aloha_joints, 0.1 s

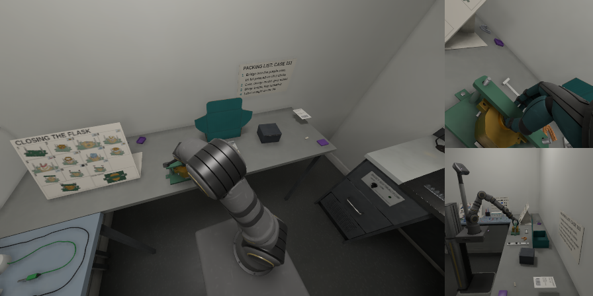R joints -49 25 -27 113 -20 10 48, 506 177 95, 0 4 -100, 100 -2 0, 23, tips 13 21 104, 18 56 106, 3 56 105. Torso joints 584. Base. Camera 15 134 704, 63 -21 -74, -32 -95 0
[-0.850, 0.444, -0.472, 1.972, -0.353, 0.181, 0.841, 0.28, 0.013, 0.021, 0.104, 0.018, 0.056, 0.106, 0.003, 0.056, 0.105, 0.584, 0.000, 0.000, 0.000]

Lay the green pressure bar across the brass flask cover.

[-0.856, 0.459, -0.478, 1.976, -0.353, 0.163, 0.849, 0.09, 0.015, 0.041, 0.098, 0.017, 0.041, 0.101, 0.004, 0.049, 0.102, 0.584, 0.000, 0.000, 0.000]
